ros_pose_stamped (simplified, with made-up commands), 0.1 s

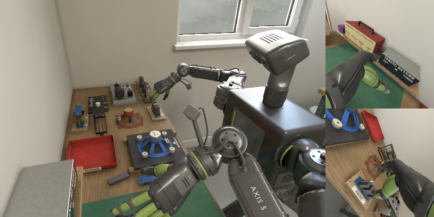R 236 -587 130, 18 -37 -91, 95 31 6, 69, tips 15 5 124, 23 89 125, 6 89 125, -10 40 66, -21 39 59. L 497 171 323, 66 -51 -56, -61 -79 1, 96, tips 15 12 123, 21 -106 124, 4 -106 125, -13 -107 122, -28 -104 102. Base. Camera 529 489 698, -25 -84 -49, -96 28 2
right_pose: {position: {x: 0.2360, y: -0.5867, z: 0.1302}, orientation: {x: 0.577, y: 0.790, z: -0.099, w: 0.184}}
right_gripper: {position: 0.0689}
right_thumb: {thumb_x: 0.0149, thumb_y: 0.0051, thumb_z: 0.1241}
right_index: {index_x: 0.0232, index_y: 0.0889, index_z: 0.1251}
right_middle: {middle_x: 0.0059, middle_y: 0.0891, middle_z: 0.1251}
right_ring: {ring_x: -0.0096, ring_y: 0.0403, ring_z: 0.0657}
right_little: {little_x: -0.0210, little_y: 0.0393, little_z: 0.0591}
left_pose: {position: {x: 0.4974, y: 0.1709, z: 0.3229}, orientation: {x: 0.836, y: -0.281, z: 0.445, w: 0.153}}
left_gripper: {position: 0.0960}
left_thumb: {thumb_x: 0.0150, thumb_y: 0.0120, thumb_z: 0.1231}
left_index: {index_x: 0.0211, index_y: -0.1056, index_z: 0.1242}
left_middle: {middle_x: 0.0040, middle_y: -0.1062, middle_z: 0.1253}
left_ring: {ring_x: -0.0126, ring_y: -0.1069, ring_z: 0.1215}
left_little: {little_x: -0.0282, little_y: -0.1044, little_z: 0.1022}
base: {forward: 0.0000, left: 0.0000, turn_left: 0.000}

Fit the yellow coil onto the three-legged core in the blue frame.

right_pose: {position: {x: 0.2356, y: -0.5386, z: 0.1313}, orientation: {x: 0.456, y: 0.869, z: -0.113, w: 0.154}}
right_gripper: {position: 0.0698}
right_thumb: {thumb_x: 0.0150, thumb_y: 0.0045, thumb_z: 0.1240}
right_index: {index_x: 0.0232, index_y: 0.0893, index_z: 0.1251}
right_middle: {middle_x: 0.0059, middle_y: 0.0895, middle_z: 0.1251}
right_ring: {ring_x: -0.0097, ring_y: 0.0400, ring_z: 0.0651}
right_little: {little_x: -0.0206, little_y: 0.0393, little_z: 0.0589}
left_pose: {position: {x: 0.4976, y: 0.1707, z: 0.3230}, orientation: {x: 0.836, y: -0.281, z: 0.445, w: 0.154}}
